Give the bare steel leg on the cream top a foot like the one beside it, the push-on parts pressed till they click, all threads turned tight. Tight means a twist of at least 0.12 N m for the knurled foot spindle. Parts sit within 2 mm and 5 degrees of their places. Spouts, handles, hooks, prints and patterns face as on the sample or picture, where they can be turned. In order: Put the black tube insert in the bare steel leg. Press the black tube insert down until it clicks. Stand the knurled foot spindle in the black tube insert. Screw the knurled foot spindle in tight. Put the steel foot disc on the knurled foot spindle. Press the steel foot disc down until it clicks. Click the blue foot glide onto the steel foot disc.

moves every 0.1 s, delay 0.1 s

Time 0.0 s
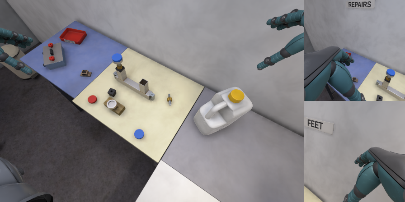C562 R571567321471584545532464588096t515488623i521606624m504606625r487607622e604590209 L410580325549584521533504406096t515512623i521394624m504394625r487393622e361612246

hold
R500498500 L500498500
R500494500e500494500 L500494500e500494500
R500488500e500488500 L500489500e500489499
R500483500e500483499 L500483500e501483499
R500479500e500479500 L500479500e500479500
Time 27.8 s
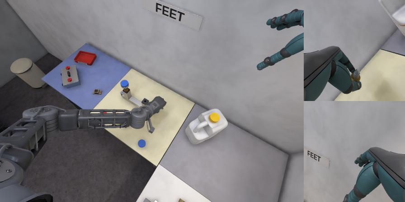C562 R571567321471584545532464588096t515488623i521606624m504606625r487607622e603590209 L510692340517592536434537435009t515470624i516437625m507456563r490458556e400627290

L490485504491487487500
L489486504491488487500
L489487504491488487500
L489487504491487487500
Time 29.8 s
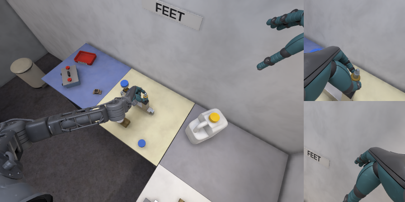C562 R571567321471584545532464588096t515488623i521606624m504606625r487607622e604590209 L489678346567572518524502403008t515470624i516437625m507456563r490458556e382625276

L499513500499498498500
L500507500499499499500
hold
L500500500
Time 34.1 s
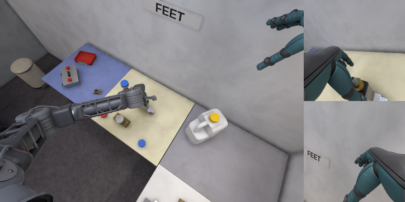C562 R571567321471584545532464588096t515488623i521606624m504606625r487607622e603590209 L488687351512599502512501401058t515503624i515404626m506457574r490460566e401626291

L491503520
L489502519
L492501515
L497500514t500493502
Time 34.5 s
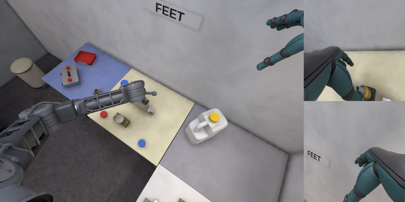C562 R571567321471585545532464588096t515488623i521606624m504606625r487607622e604590209 L485688357508600501511500401064t515509623i515404626m506457574r490460566e402625293

L502499514t502491502
L507499511t504490502
L511500507t507491502
L514500502t508494501
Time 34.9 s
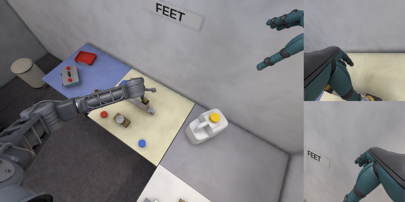C562 R571567321471584545532464588096t515488623i521606624m504606625r487607622e604590209 L486688362508600501511500401055t508500624i515404626m506457574r490460566e405625294

L514501497t510497501
L512501492t510502501
L508501489t507506500
L503501487t503508499
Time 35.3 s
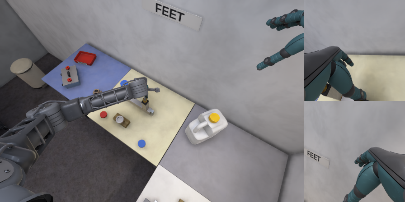C562 R571567321471584545532464588096t515488623i521606624m504606625r487607622e603590209 L490688361508600501511500401049t520494626i515404626m506457574r490460566e407627294

L499502487500500500500t500510499
L494502489t496510498
L490501492t494509498
L488501497t491507498
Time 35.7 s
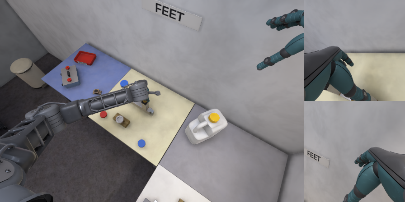C562 R571567321471584545532464588096t515488623i521606624m504606625r487607622e603590209 L489688356508600501511500401059t523504624i515404626m506457574r490460566e405627293

L487500502t490503499
L489499507t490499500
L491499510t491496501
L496499513t494493501e500495505
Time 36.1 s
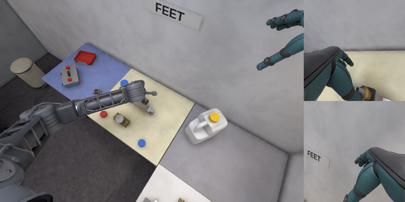C562 R571567321471584545532464588096t515488623i521606624m504606625r487607622e604590209 L485688358508600501511500401065t512510623i515404626m506457574r490460566e402626293

L502499512t499492501
L506500510t502491502
L510500507t506492502
L512500503t508494502
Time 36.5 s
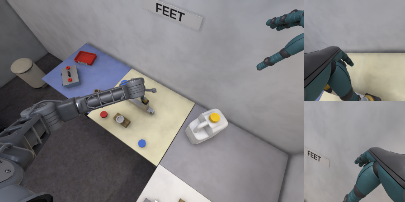C562 R571568321471584545532464588096t515488623i521606624m504606625r487607622e604590209 L486688362508600501511500401057t507502624i515404626m506457574r490460566e405625294

L514500498t510497501
L513500493t512500501
L510501489t511505500
L504502486t507509500
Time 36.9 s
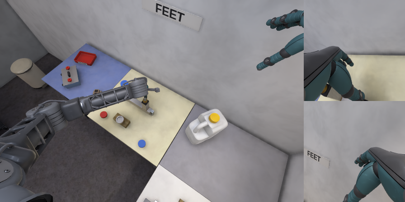C562 R571567321471584545532464588096t515488623i521606624m504606625r487607622e603590209 L490688361508600501511500401048t518494625i515404626m506457574r490460566e407626294

L499502486t503510499
L494502488t498511499
L491501492t495509498
L492501495t492507499
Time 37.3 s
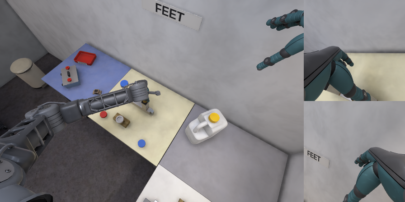C562 R571567321471584545532464588096t515488623i521606624m504606625r487607622e603590209 L489688357508600501511500401059t524504624i515404626m506457574r490460566e405627293

Lt491503499
Lt491500500
Lt492497500
Lt493495500
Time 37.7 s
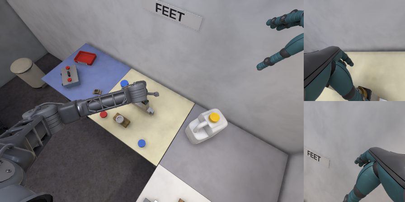C562 R571567321471584545532464588096t515488623i521606624m504606625r487607622e603590209 L488688356508600501511500401064t517509623i515404626m506457574r490460566e404627293

Lt494494500
Lt496493501
Lt497493501
Lt498493501
